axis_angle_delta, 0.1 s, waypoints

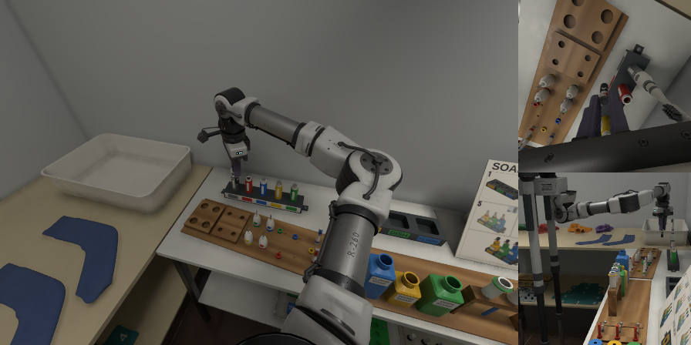R 761 189 980, 0 0 -100, 85 52 0, 12. Base. Camera 253 16 1426, 75 15 -65, 19 -98 0

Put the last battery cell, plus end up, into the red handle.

position: 5.8 -2.3 -0.6; rotation: 0.11 -0.99 0.08 0.8; gripper: 0.0
base: 0.0 0.0 0.0
